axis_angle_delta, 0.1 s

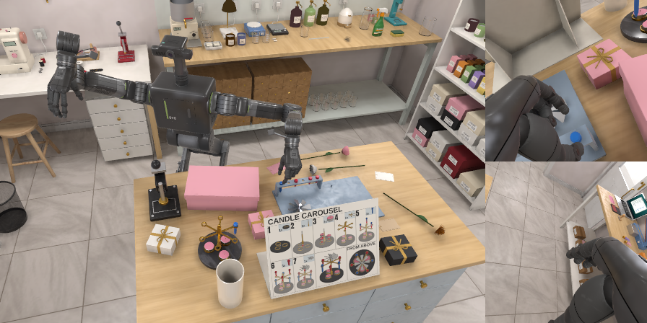R 479 -247 455, 0 0 -100, 100 0 0, 96, tips 15 -12 123, 21 106 124, 4 106 125, -13 107 122, -28 104 102. L 324 539 117, 12 -24 -96, -91 -42 -1, 27, tips 15 -18 125, 15 -76 125, 6 -43 74, -10 -40 66, -21 -39 60. Base. Camera 1431 575 1186, -73 -14 -67, -21 98 2

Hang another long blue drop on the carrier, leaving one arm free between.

right position: 0.0 0.0 0.0
left position: -0.6 0.3 -1.2; rotation: 0.06 0.87 0.49 0.5; gripper: 2.7; thumb: 0.0 0.0 0.0; index: 0.0 0.0 0.0; middle: 0.0 0.0 0.0; ring: 0.0 0.0 0.0; little: 0.0 0.0 0.0
base: 0.0 0.0 0.0
